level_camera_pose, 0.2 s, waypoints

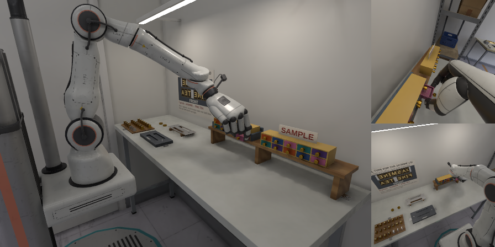R 210 289 801, 31 93 19, 51 0 -86, 20, tips 22 38 176, 22 94 178, 9 64 89, -14 61 79, -31 60 72. Base. Camera 405, -1 28 96, 100 4 0
R553572450531593519551500414020t500500500i500500500m500500500r500500500l500500500 B500500500

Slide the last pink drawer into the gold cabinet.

R553572451531593519551500414005t502517496i502485496l501499501
